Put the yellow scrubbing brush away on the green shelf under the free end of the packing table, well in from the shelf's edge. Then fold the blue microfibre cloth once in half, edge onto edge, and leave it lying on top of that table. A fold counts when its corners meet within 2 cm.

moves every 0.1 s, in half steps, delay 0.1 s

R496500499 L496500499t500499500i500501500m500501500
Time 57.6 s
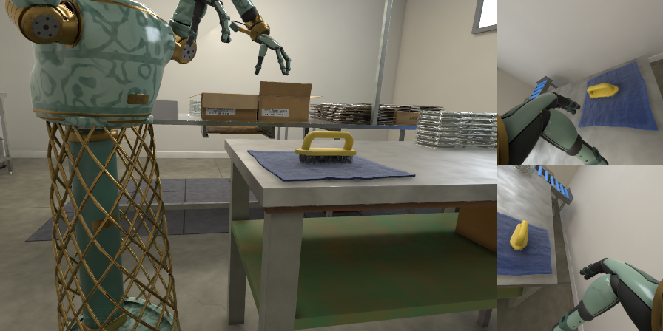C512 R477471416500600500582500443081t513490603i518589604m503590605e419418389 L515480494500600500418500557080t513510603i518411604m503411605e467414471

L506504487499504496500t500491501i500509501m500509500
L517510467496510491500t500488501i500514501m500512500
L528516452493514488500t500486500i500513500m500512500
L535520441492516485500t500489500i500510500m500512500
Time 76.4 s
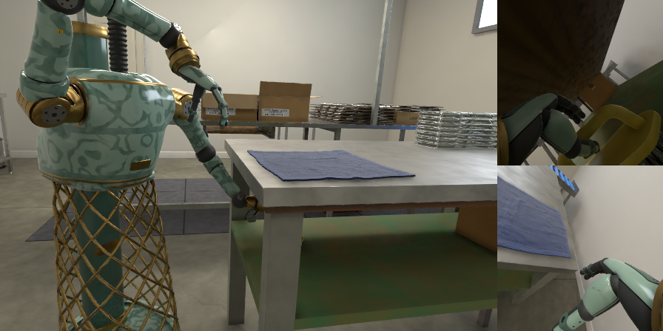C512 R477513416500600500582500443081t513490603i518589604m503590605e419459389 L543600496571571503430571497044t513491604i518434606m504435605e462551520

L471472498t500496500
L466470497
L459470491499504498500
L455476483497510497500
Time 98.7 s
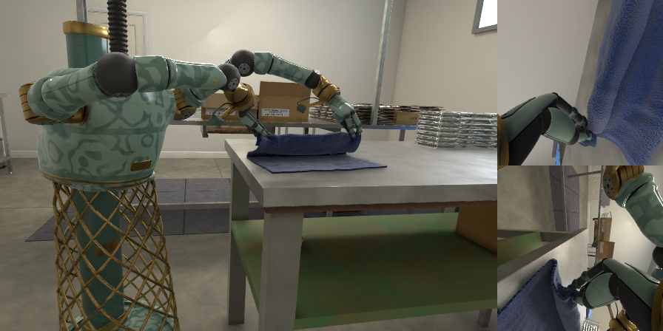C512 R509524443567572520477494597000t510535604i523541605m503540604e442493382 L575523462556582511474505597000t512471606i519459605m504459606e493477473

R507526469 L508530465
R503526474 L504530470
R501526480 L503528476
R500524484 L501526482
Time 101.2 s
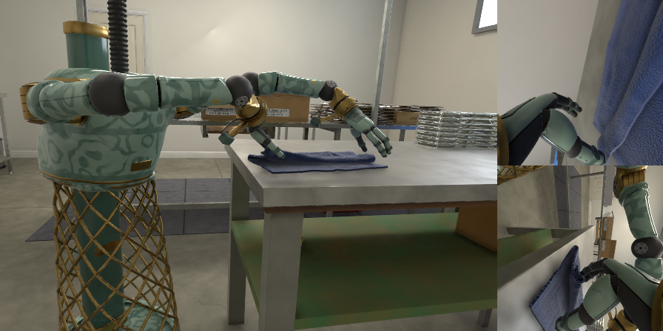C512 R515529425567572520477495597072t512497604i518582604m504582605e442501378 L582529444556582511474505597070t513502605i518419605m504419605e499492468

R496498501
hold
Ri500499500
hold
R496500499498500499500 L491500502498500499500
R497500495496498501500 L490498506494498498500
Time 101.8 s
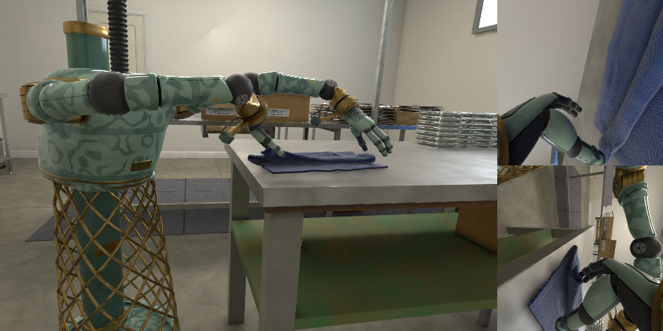C512 R515529425567572520477495597071t512497604i518581605m503581606e442500378 L582530444556582510475505597070t513502605i518419605m504419605e499492468

R498500493494498500500 L491496510490496499500
R498498493492498498500m500499499 L491496510490496499500
R498500491492498500500 L491498510490498499500
R498500491492498500500i500500501 L492498508490498497500
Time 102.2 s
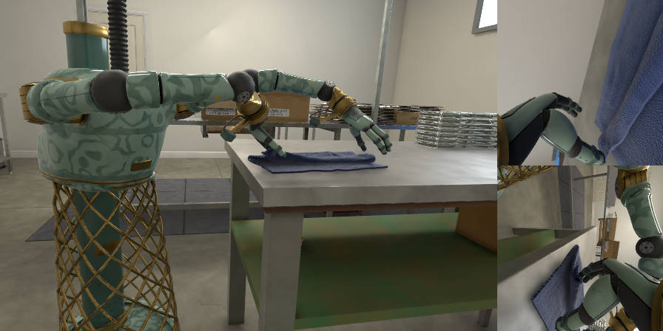C512 R516529423567573517475500597070t512497604i518581605m503580605e443499380 L582529445557582506472512595070t513502605i518419605m504419605e498489468

R498500491492500500500m500501500 L493498509490496497500
R498502491492500500500 L493498509490496499500
R498504491492498498500 L491500510490496499500
R498506491494498498500 L491502510492498498500
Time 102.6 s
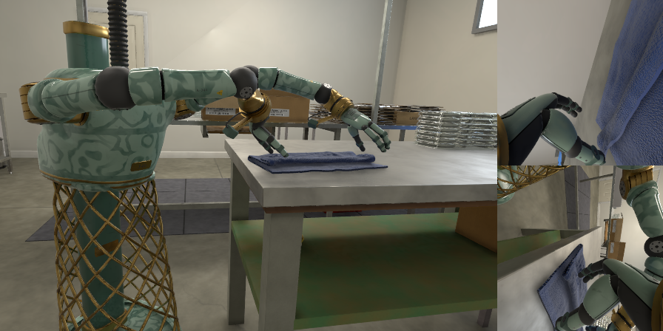C512 R517529421566574514475505597071t512497604i518581606m503580605e443498381 L582529447557582501471519594070t513502605i518419605m504419605e498487469

R499508489494500500500i500500499 L493504509492498498500
R497512489494500500500 L493508511494498498500
R496512493 L492508508496498499500
hold
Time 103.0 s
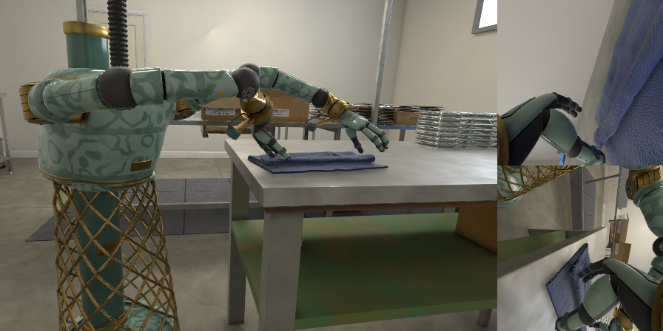C512 R518531419566574511473510596070t512497604i518580605m503581605e444498382 L581530449558581498469525592070t513502605i518419605m504419605e497486471

hold
hold
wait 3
R493500502
hold
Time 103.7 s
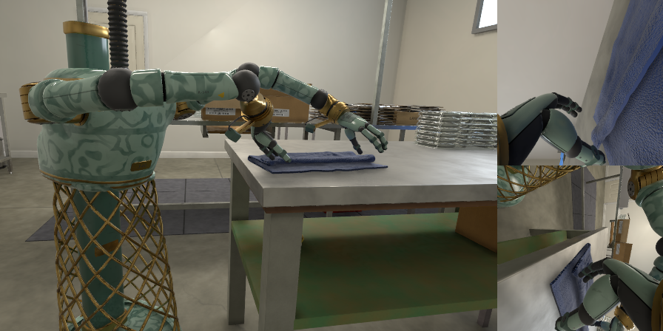C512 R518532419566574510474510596071t512497604i518581605m503581605e444499382 L581531449558581497469525592070t513502605i518419605m504419605e497485471

hold
Ri500499501m500494500
Ri501512497m500489500
hold
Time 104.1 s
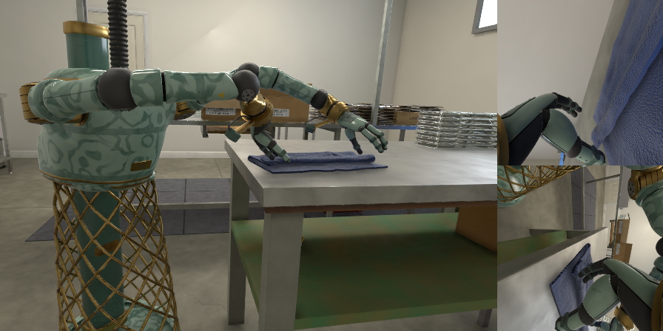C512 R518532419566574510474510596069t512497604i518584605m503575605e444499382 L581531449558581497469525592070t513502605i518419605m504419605e497485471

Ri501512496m500495500
Ri500507497
Ri500505498
hold
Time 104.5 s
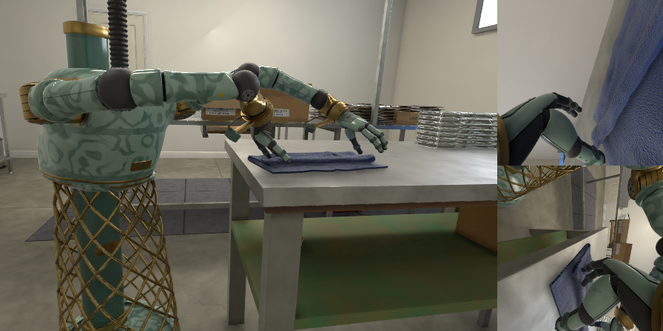C512 R518532419566574510474510596073t512497604i519596601m503570605e444499382 L581531449558581497469525592070t513502605i518419605m504419605e497485471

hold
Ri500501499
Ri500501500
hold
Rt500501500
Ri499482505m500511500 L494500500t500497500i500505500m500504500
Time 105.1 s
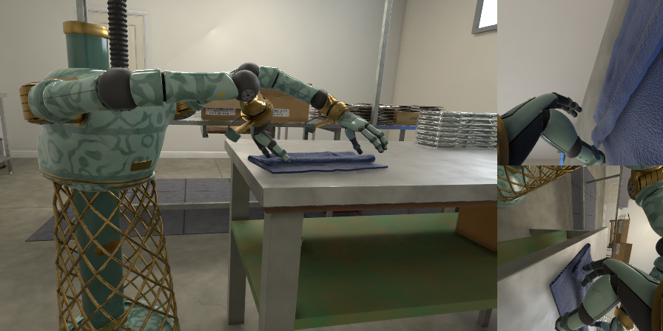C512 R518532419566574510474510596074t512498604i519599600m503570605e444499382 L581531449558581497469525592070t513502605i518419605m504419605e497485471

R491500510i499482505 L493502502t500489500i500511500m500511500
R486500519i499487503 L493502504t500491501i500506501m500503500
R485500523 L492502506t500499500i500502500m500502500
R486500521 L490504506t500498500i500503500m500504500
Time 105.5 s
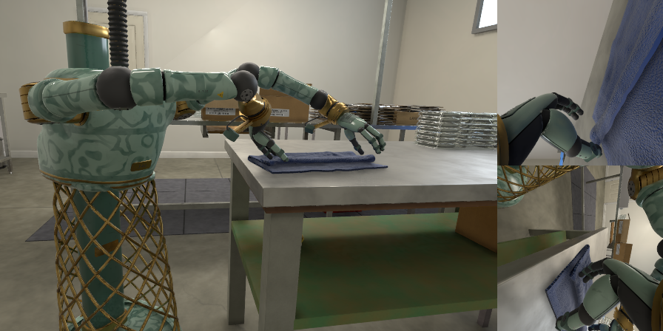C512 R516532422566574510474510596070t512498604i518581605m503581605e443498381 L581531450558581497469525592055t513494605i518427606m504425605e497485471

R486500519 L492504506498502499500t500500499i500502499
R486500519499498498500 L493504504t500499500i500503500
R486502519 L493506504500500500500t500498500i500501500
R487504517 L493506504t500486499i500510499m500505499
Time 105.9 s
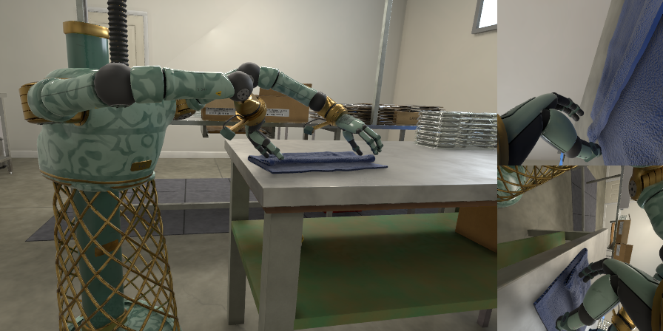C512 R515532426567574510473511596070t512498604i518581605m503581605e443497381 L580532451558581496470526592051t513494605i517430605m504430605e498485472

R491510510 L494508500t500499500i501500500m500500499
R496514501 L495510495t500501500i500498500m500499500
R499510487 L499506487499498498500t500505500
R503504476501502498500 L501502480
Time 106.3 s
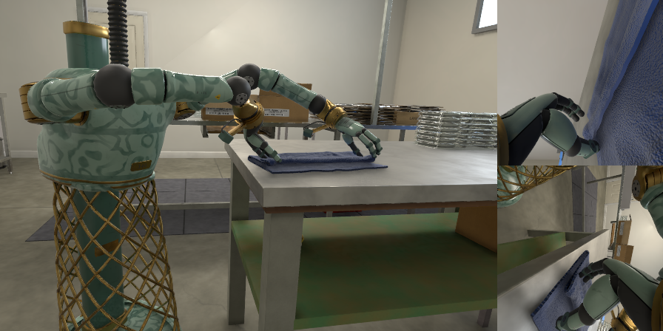C512 R514535427567574510473511596070t512498604i518581605m503581605e443498380 L581534450559581497469527591047t513490605i518431605m504431605e498486471

R504500470 L500500477499496498500
R505498468499502498500 L501498475
R504500470499502496500 L503498476499496498500
R504500470 L502500478497494497500
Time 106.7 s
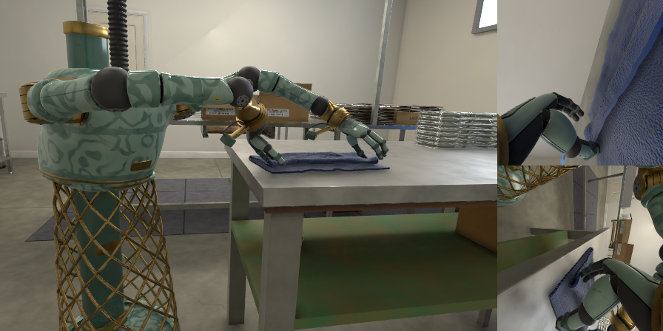C512 R516535420569572509475512596070t512498604i518581605m503581605e442499379 L582534444560580498467528590048t513492605i518431605m504430605e498488469

R505498468499502498500 L503498476497494497500
R505498468499502496500 L504498476499496496500
R505498468499502496500 L503498476499496496500
R505498468499502498500 L501496475497494497500
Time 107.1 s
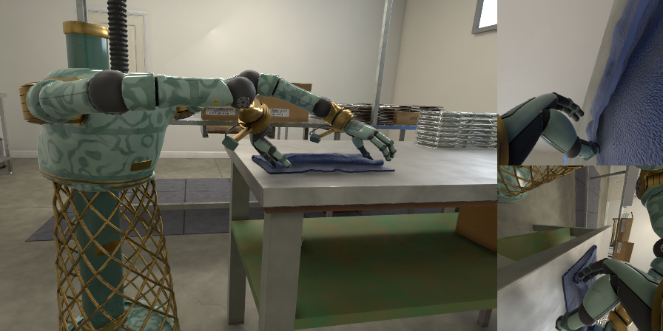C512 R518535413570571508476512596070t512498604i518581605m503581605e442500378 L584534440562579499464530589048t513492605i518431605m504430605e498490467

R505494466499502496500 L501494475497494497500
R503488468499502496500 L500488477497494495500
R498472477499502498500 L494474486
R494458486499502498500 L487458496
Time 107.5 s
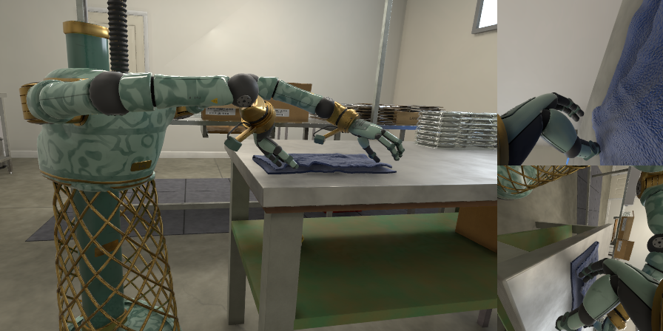C512 R520531405572569507477514596070t512498604i518581605m503581605e442499379 L586531434564577500461532586048t513491605i518431605m504430605e497492464

R489452493 L482452503501498498500
R489456495 L482456505
R492474498 L485474502
R494492500 L491492502
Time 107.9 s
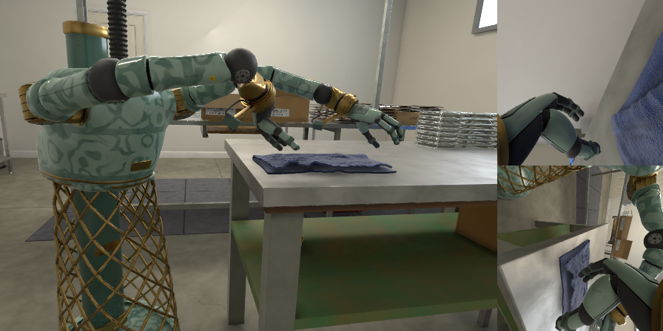C512 R520522404573569506478514597070t512498604i518581605m503581605e441495380 L584522434564577501461532586048t513491605i518431605m504430605e495486463

hold
hold
R495502505501500502500 L478502488499502502500
R497506512501502504500 L465504476498504506500
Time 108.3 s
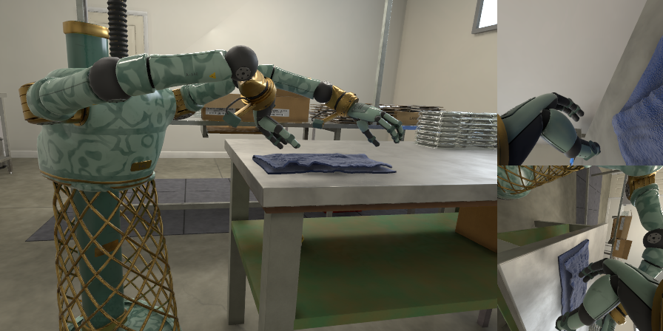C512 R520523404572569506478514597070t512498604i518581605m503581605e441495380 L584522434564577500461532586048t513491605i518431605m504430605e495486463

R498510514500502506500 L457504467498506508500
R498510516502500507500 L454506464497506510500
R498512516502500507500 L454510464499506510500
R500514516502502507500 L454512464499506510500
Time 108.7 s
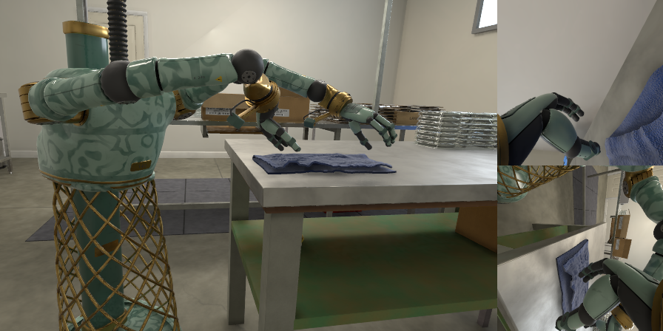C512 R521525407568573507478511597070t512498604i518581605m503581605e445496386 L575524425558581497462531587048t513491605i518431605m504430605e489482458

R498516516502502507500 L458516466497506510500
R494518515502500507500 L462520471498504508500
R493524511501500504500 L470528479
R492530508 L480534488e507512498
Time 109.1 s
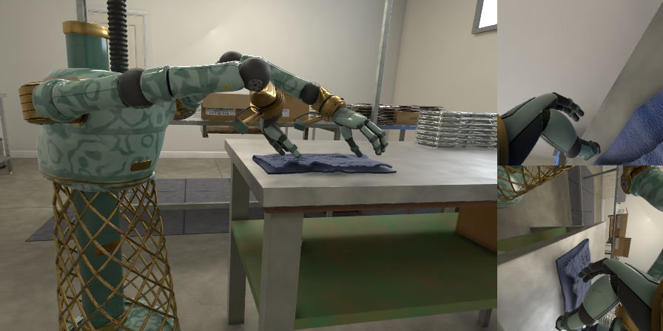C512 R522528410565576508478509597070t512498604i518581605m503581605e448498393 L568528419554584494463530588048t513491605i518431605m504430605e487481455

R491530504 L489534495
R489526501 L492528500
R489520501 L493522502
R489514501 L493518502
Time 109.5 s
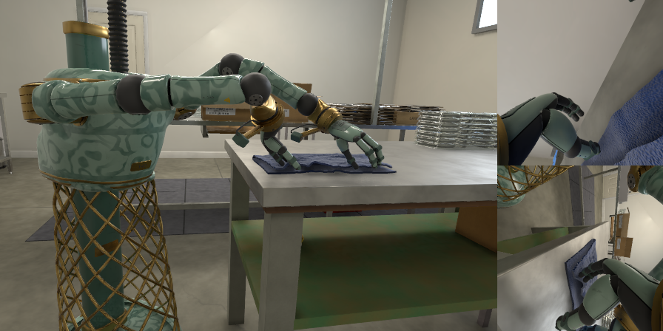C512 R522535411564576508478509597070t512498604i518581605m503581605e447501390 L567535418554584494463530588048t513491605i518431605m504430605e487482454

R491508502
hold
L498504501
hold
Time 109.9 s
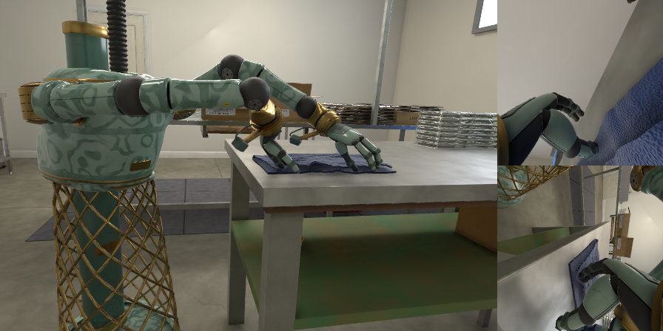C512 R522536411565576508478509597070t512498604i517581605m503581605e448502390 L566536418554584494463530588047t511490604i518431605m504430605e488483454

R492502500
R487502496 Lt502502500
R481500495 Lt503502500
R479500492
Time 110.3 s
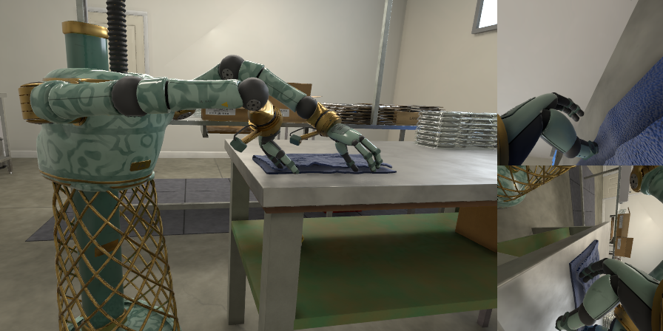C512 R521536410564576508478509597070t512498604i517581605m503581605e447502388 L566536418554584494463529588047t511490604i518431605m504430605e488483454

R481500493e490508476
R483500493i501499501
R483500495 Lt504503500
R487500496
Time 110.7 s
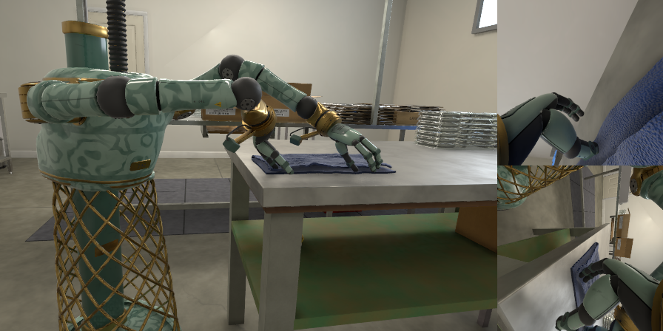C512 R518536409565576508478509597070t512498604i517581605m503581605e444502381 L566536418554584494463529588047t512490604i518431605m504430605e488483454

Ri502499500
hold
hold
Ri501500500
R496492501 L498494501t504503501
